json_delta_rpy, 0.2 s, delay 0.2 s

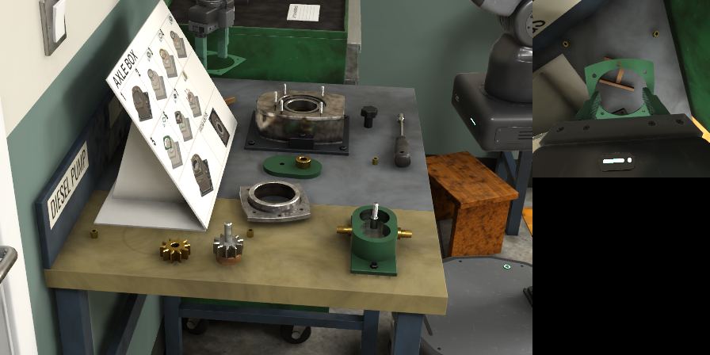R 745 -13 958, 0 0 -100, -53 -85 0, 76. Base. Camera 775 1700 1608, -8 -87 -48, -100 8 2

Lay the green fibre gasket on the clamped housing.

{"arm": {"position": {"x": -36.8, "y": 25.7, "z": 2.0}, "rotation": {"roll": -0.5, "pitch": 0.0, "yaw": 3.4}, "grip": 0.74}}
